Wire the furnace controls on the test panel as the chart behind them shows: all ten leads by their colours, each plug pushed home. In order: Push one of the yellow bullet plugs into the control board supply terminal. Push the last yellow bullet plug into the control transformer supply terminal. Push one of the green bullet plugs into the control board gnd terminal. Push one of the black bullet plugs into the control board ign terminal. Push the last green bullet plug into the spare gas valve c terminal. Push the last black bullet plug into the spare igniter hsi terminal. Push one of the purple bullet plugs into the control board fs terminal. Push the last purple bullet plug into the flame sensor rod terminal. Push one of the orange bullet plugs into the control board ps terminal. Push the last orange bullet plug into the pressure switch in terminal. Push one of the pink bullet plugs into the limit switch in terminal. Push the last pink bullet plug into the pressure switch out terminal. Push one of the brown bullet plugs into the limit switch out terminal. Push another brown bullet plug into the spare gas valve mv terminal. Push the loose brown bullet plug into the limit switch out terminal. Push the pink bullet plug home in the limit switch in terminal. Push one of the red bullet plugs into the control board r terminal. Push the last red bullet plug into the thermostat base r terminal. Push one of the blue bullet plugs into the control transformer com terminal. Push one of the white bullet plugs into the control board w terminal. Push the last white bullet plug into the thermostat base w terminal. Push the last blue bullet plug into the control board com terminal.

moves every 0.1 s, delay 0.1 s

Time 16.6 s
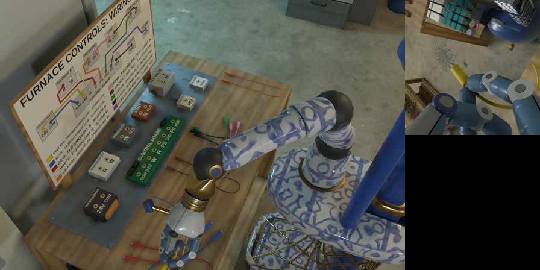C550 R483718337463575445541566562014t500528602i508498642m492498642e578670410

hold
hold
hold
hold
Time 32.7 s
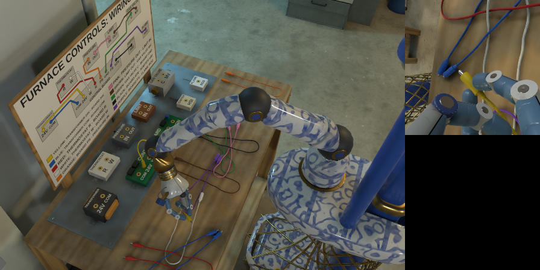C550 R490786403535581453443558558018t500528603i511503644m489502645e537693438

hold
Rt500500498i482493488m518494488
Ri481493487m518493488
Rt500500499
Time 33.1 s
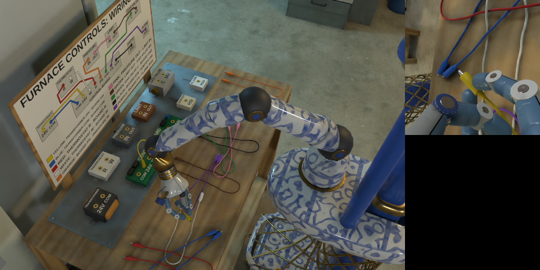C550 R489786404535581453443558558017t500528602i511501644m489501644e537693438

Rt500500501i482497489m517497490
Ri483498490m517499491
Ri483498491
hold
hold
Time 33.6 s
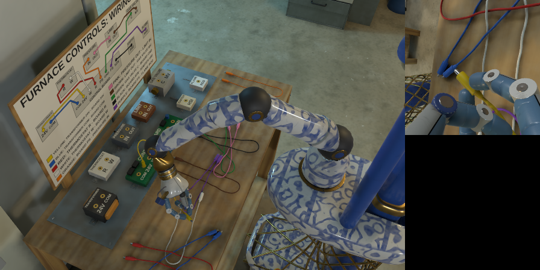C550 R489786404535581453443558558017t500528602i510499642m489499643e537693438

hold
hold
R492489501500499503500
R483477502500497507500
R474472503500494515500
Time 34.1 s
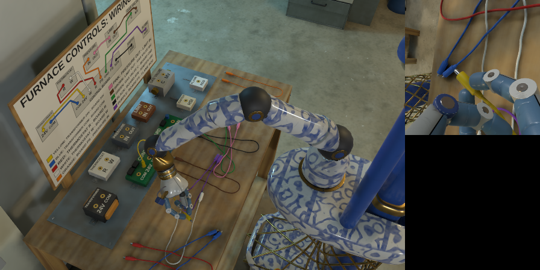C550 R488785404534582453442557558017t500528602i510499643m489499643e537693438

R468472504500492522500
R464475505502491528500
R463480505505490532500
R462485504507490532500
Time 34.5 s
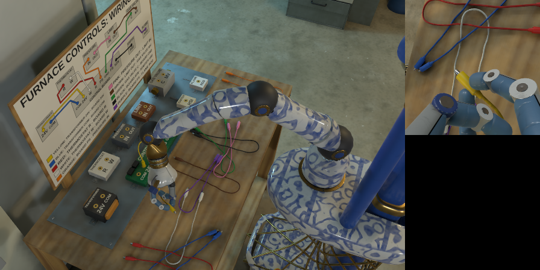C550 R474773405513589457422536551017t500528602i510499643m489499643e541687439

R462489505509491532500
R462494505511492532500
R463496504513493531500
R462499505515493530500
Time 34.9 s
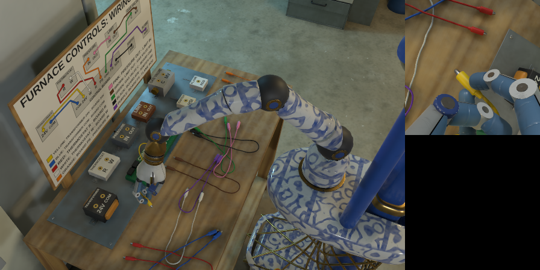C550 R457768408476591467409490540017t500528602i510499643m489499643e547681437

R460501505517493530500
R459504505519493529500
R458506505520493527500
R458509504520493524500
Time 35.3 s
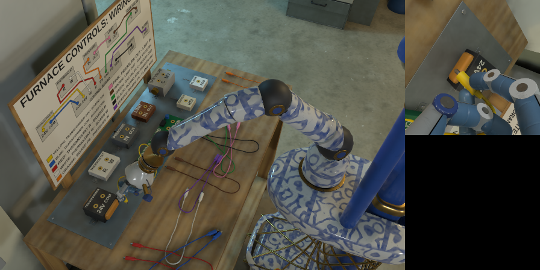C550 R439768410442580483419445522017t500528602i510499643m489499643e547682432

R460513504519494520500
R466516502514497513500
R472518502508499507500
R481517501503499504500
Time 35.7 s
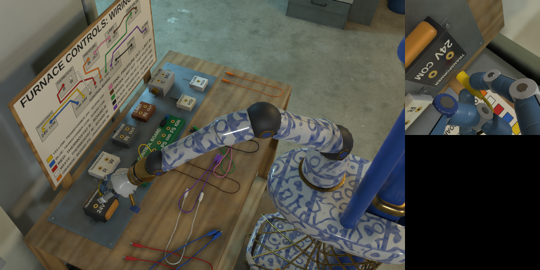C550 R421773412423564496436423499017t500528602i510499643m489499643e540694422

R490515501
R496509501
hold
hold
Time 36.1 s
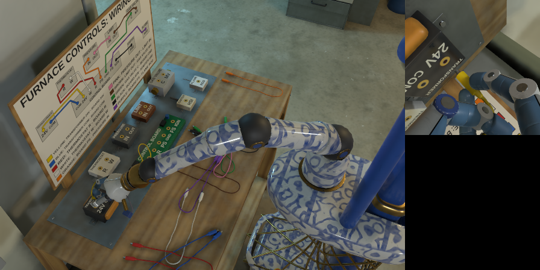C550 R415778412421561497439421497017t500528602i510499643m489499643e536701421

hold
R500504501500500499500
R499508502501500498500
R498509502501500498500
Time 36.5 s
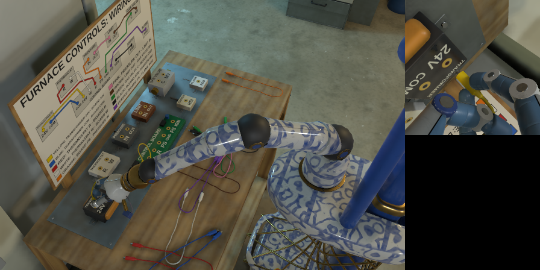C550 R415780413422562497438422497017t500528602i510499643m489499643e536701421

R498507501
R498507502500500499500
R498506502
R498506501
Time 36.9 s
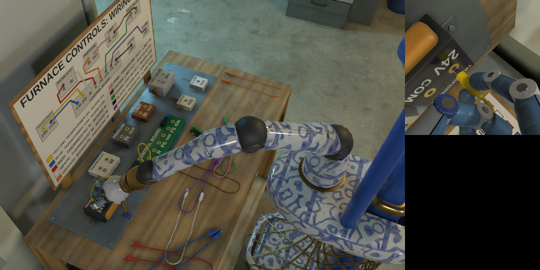C550 R414783413423564497436423496017t500528602i510499643m489499643e534704421

R499506501
R501507501
R502509501
R502511500
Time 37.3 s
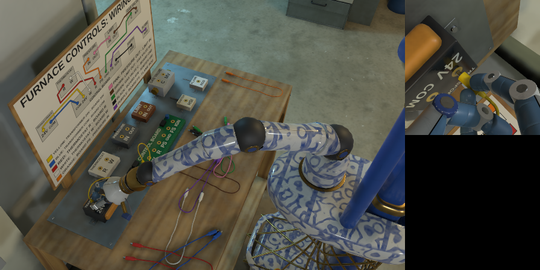C550 R414785414423563497437422496016t500528602i509501643m490500643e533706421

R502512500
R501511500
R501509500
hold
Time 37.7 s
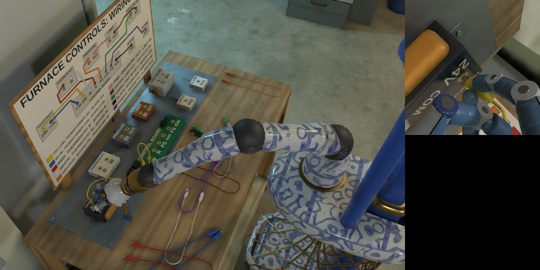C550 R415787414422563497437422496017t500528602i509503643m490503644e533707421

R500505500
R500504500
hold
R501503500
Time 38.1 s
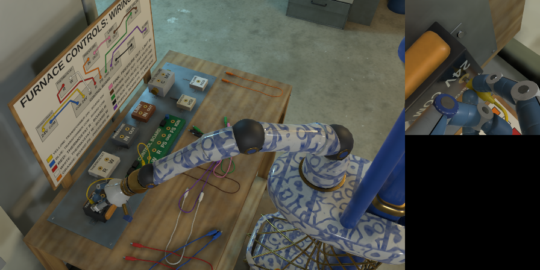C550 R414788414422563497437422496017t500528602i509503643m490503644e533707421

hold
hold
R500498500
R500492500
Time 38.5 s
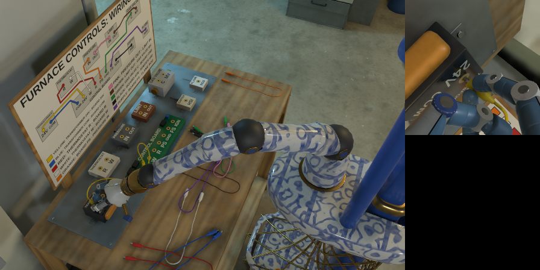C550 R415788414423563497437422496017t500528602i509503643m490503644e533707421

R499485500
R499481501
R499484501
R499488500
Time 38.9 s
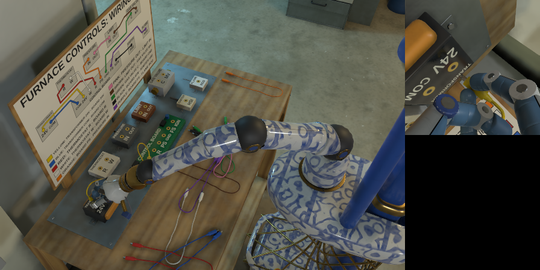C550 R414782414423563497437423496016t500528602i510500643m490500643e534704421

hold
R500498500
hold
hold
R505492499
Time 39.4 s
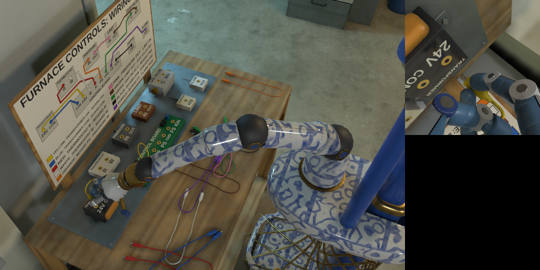C550 R414779414423564497437423496016t500528602i509500643m490500643e535703422

R511485497499501500500
R523483493495503498500
R532486490489505495500
R535490490480510491500
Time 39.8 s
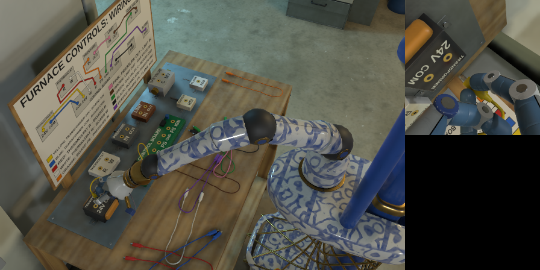C550 R421774411424565496435424502016t500528602i509500643m490500643e539696421

R533494492472515487500
R531497492469518483500
R530498491469518481500
R530500491470519479500
